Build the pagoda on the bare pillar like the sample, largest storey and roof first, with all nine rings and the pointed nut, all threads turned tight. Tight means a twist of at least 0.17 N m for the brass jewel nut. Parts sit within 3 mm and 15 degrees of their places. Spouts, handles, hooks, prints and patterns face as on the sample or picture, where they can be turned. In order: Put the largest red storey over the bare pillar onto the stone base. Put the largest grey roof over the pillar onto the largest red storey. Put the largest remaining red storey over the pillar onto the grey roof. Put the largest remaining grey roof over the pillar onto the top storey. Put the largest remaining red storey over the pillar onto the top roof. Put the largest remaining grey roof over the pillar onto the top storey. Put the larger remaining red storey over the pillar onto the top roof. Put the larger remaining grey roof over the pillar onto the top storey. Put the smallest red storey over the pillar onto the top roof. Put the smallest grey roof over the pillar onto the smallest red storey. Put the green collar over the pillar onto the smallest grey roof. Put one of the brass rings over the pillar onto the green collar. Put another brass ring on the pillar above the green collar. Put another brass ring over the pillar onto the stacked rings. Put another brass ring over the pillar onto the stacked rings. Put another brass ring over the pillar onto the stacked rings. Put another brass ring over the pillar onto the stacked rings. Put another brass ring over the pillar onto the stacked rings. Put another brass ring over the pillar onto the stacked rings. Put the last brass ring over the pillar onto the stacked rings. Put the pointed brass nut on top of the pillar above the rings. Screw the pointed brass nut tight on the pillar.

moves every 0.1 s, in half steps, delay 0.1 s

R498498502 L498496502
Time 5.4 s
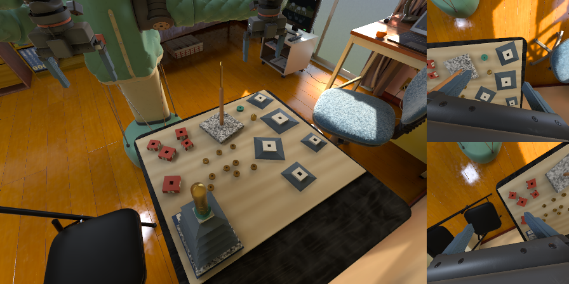C550 R419568360500600500598500518110e294530357 L542587418500600500598500519110e569576533

R498498502500502500500 L500498500498500498500
R500500500498504500500 L502500498498502492500
R500504498496510500500 L508504494495506484500
R502508496494516500500 L515508489491510478500
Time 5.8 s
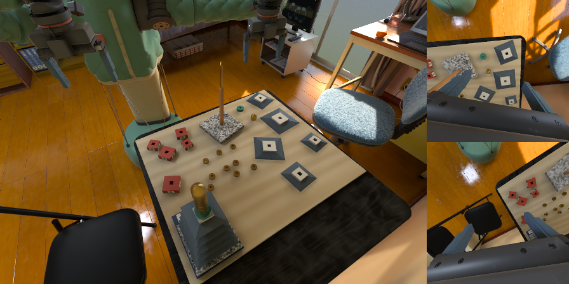C550 R420569359500600499599500516110e294530357 L543587417504600499598496518110e569576533

R506512494492522498500 L519512487489514471500
R508514492490526497500 L521512483490516467500
R509516490490528497500 L521512481488516465500
R509518490490530495500 L521510481488518465500
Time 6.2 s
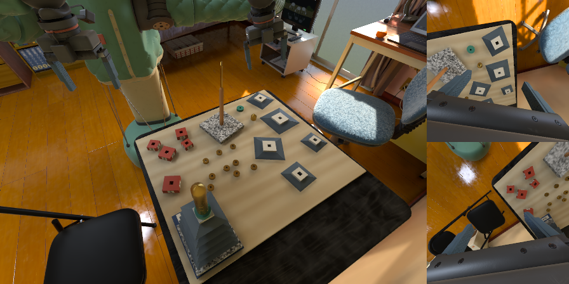C550 R421572357500600493600500499110e295529357 L548590414525596490597476508110e568576534

R511518489490530495500 L521510483488520467500
R511516489490528495500 L519510481488520469500
R510516491490528495500 L519512481488522469500
R509516490490530493500e518496499 L519512479490522467500
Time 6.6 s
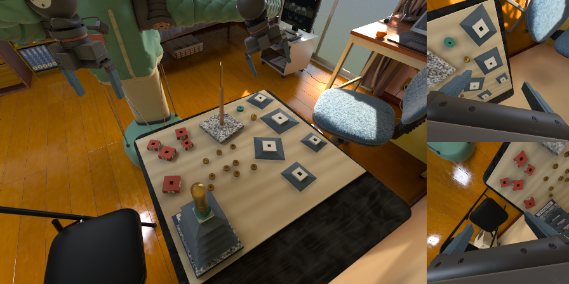C550 R424577355501599486597496478110e297528357 L553593409544587477589454498110e568579536

R510514491490530493500e518494499 L517510481490522469500
R511514489490528493500 L515508481490524469500e493526516
R511516489490528493500 L515508481492524470500e493538516
R511516489490528493500 L515508479492524470500
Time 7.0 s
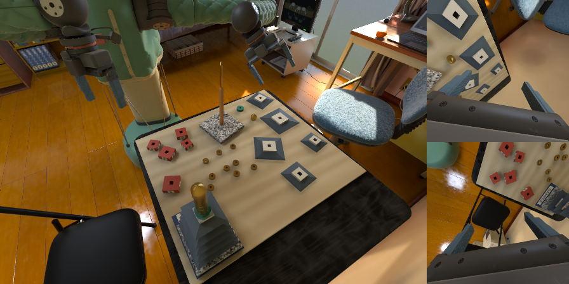C550 R427580352501598479590490457110e299527357 L557596405557573462575435488110e566584541

R511514489490528491500 L513508481493526472500
R511514489492528492500 L513508483493526472500
R513514489493530490500 L513506483494526470500e489530527
R513516489493528490500 L511506483496526470500e487538521
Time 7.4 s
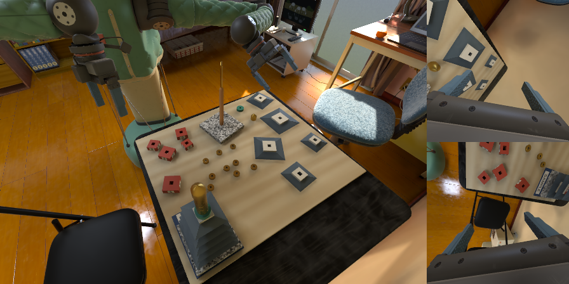C550 R430584349502596473578482440110e302527357 L560599400563557448556420479110e564591546

R513516489493528490500 L509506482496526470500
R513514489492528492500 L509506484496526470500
R513514489491528490500 L507506486498526470500
R513514487491528490500 L507506486500526470500
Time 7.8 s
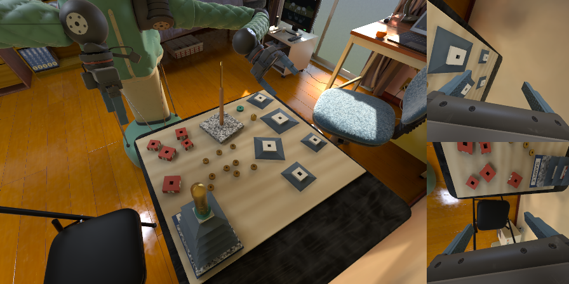C550 R433588346502594467562473426110e305528356 L563601396563541434531409472110e561598552

R511514487493528488500 L505506486500526470500e483536517
R513514489493528488500 L505506486500524470460e483540515
R513514489493528488500 L505504488500524470460e487520517
R513514489493528488500 L505504488500526470460e489506519
